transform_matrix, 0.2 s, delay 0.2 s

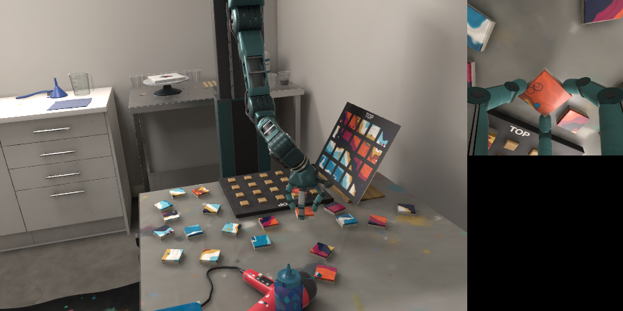R 516 65 67, 1 0 -100, 7 -100 0, 58, tips 0 -37 152, 32 18 152, -33 19 152. Base. Camera 1561 -316 705, -92 14 -37, 18 98 -6
matrix: 0.997 0.072 0.006 0.516 0.072 -0.997 -0.002 0.065 0.005 0.002 -1.000 0.067; gripper: 0.058; thumb: 0.000 -0.037 0.152; index: 0.032 0.018 0.152; middle: -0.033 0.019 0.152
base: 0.000 0.000 0.000

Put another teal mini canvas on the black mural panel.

matrix: 0.824 0.530 0.198 0.494 0.544 -0.839 -0.018 0.056 0.157 0.123 -0.980 0.096; gripper: 0.043; thumb: 0.000 -0.031 0.151; index: 0.024 0.014 0.150; middle: -0.025 0.015 0.150
